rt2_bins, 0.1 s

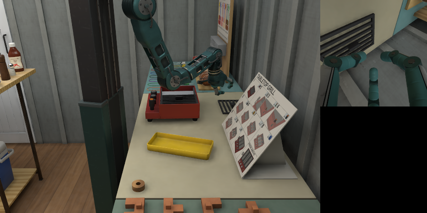R 393 402 119, 32 68 -66, 31 58 75, 32, tips 0 -25 152, 21 12 152, -21 12 152. Base. Camera 473 -1065 627, -27 88 -39, 96 28 -3

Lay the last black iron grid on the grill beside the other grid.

0 131 129 125 120 120 151 200 128 128 128 128 128 128 128 128 128 128 128 128
